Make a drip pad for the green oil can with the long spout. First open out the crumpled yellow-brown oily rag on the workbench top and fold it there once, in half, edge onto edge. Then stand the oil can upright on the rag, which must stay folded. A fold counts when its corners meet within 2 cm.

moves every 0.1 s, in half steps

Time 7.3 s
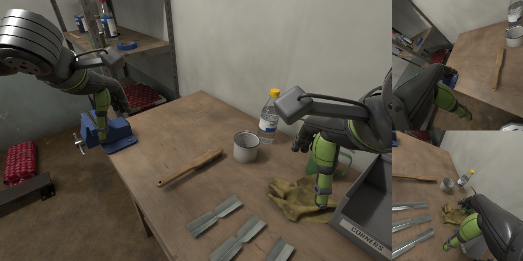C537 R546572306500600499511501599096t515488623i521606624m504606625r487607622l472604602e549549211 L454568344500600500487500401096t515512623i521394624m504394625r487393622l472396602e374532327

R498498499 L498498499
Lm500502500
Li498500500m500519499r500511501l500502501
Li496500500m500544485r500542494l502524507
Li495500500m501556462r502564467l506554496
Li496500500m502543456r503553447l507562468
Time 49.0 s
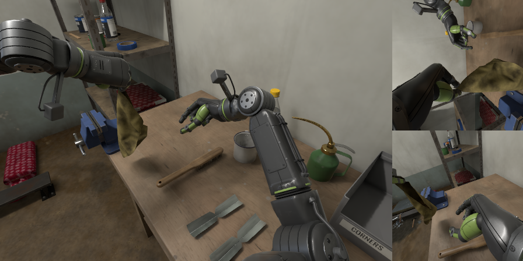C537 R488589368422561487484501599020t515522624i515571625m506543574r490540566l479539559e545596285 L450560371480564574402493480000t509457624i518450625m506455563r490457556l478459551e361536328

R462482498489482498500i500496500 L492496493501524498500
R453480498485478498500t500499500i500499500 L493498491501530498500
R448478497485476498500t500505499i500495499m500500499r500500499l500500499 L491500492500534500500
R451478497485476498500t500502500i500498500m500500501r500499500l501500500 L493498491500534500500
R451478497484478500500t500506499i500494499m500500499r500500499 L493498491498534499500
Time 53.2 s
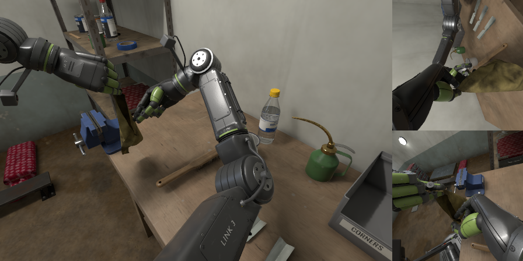C537 R460578359443550435442531575001t516535623i516559624m506543573r490540565l478539559e523585311 L449560368531564570411493545000t509457624i518450625m506455563r490457556l478459551e345551330

R474514478t499495501i499504501m500500501r500500501l501500501
R477512484e502510497
R482508492t499492503i498508503e500502500
R488504497t500502500i500498500m500501500r500501500l500500501
R491502499t500502501i500499501m500501500r500500501
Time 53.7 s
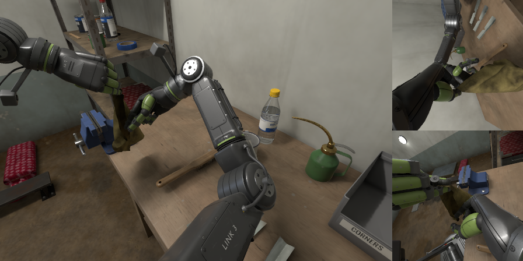C537 R455581356443550435442531575005t515532624i515561625m506543574r490540566l479539560e524588309 L449560368531564570411493545000t509457624i518450625m506455563r490457556l478459551e345551330

Rt501507498i501494498m500500499r500500499l500500499
Rt500499500i500501500m500500501r500500501l499500500
Rt500499500l500500501
Rl500500501 L499498497
Rt500498501
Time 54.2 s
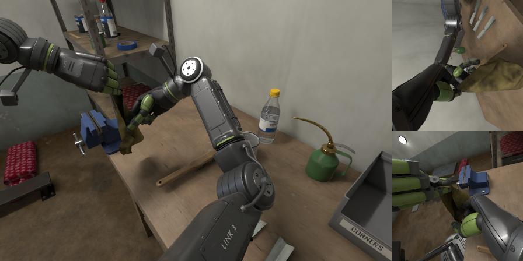C537 R454582356443550435442531575002t515534624i516559625m506544575r490540567l478539560e523588310 L449560368531564571411493545000t509457624i518450625m506455563r490457556l478459551e345551330

hold
hold
hold
hold
hold
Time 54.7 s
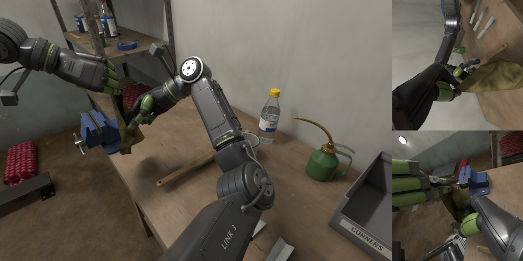C537 R454582356443550435442531575004t515533624i516559625m506544575r490540567l479539560e523588310 L449560368531564571411493545000t509457624i518450625m506455563r490457556l478459551e345551330

hold
hold
hold
hold
hold
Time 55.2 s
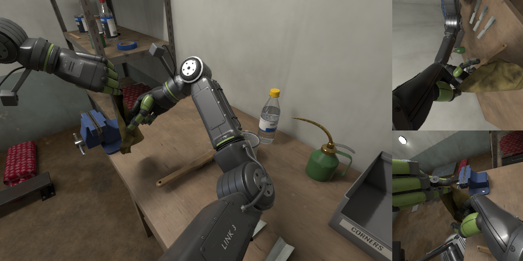C537 R454582356443550435442531575004t515533624i516559625m506544575r490540567l479539560e523588310 L449560368531564570411493545000t509457624i518450625m506455563r490457556l478459551e345551330

hold
hold
R489502498
R480506495
R477508491
R479506488
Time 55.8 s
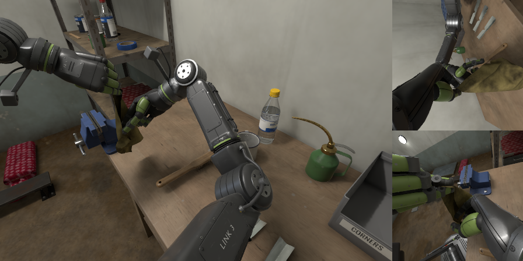C537 R451583356443550435442531575004t515533624i516559625m506544575r490540567l479539560e522590310 L449560368531564570411493545000t509457624i518450625m506455563r490457556l478459551e345551330

hold
R496500495
R499498497
hold
hold
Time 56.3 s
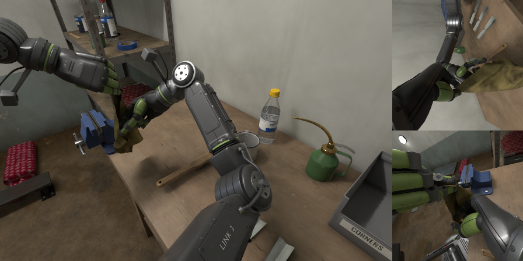C537 R450584355443550435442531575004t515533624i516559625m506544575r490540567l479539560e522590310 L449560368531564570411493545000t509457624i518450625m506455563r490457556l478459551e345551330

hold
hold
hold
hold
R499498497504506500500
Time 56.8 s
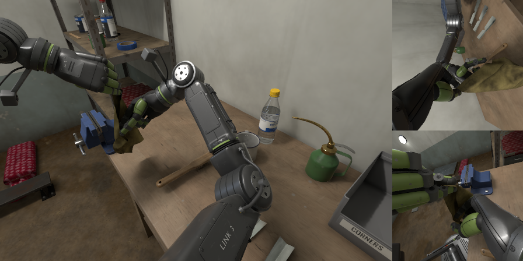C537 R450583355443551435442531575004t515533624i516559625m506544575r490540567l479539560e522590310 L449560368531564570411493545000t509457624i518450625m506455563r490457556l478459551e345551330

R499498495511512502500
R500498493515520502500
R500498493517526503500
R498500492519528504500
R498500492520528505500
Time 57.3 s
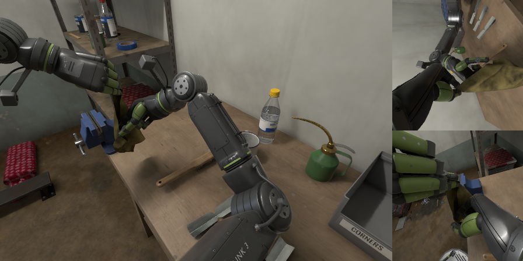C537 R449584354430557457459517589004t515533624i516559625m506544575r490540567l479539560e530595303 L449560368531564571411493545000t509457624i518450625m506455563r490457556l478459551e345551330

R498498492521526503500
R498498492520526502500
R495500492519528504500
R495500492520528505500
R496500491521526503500
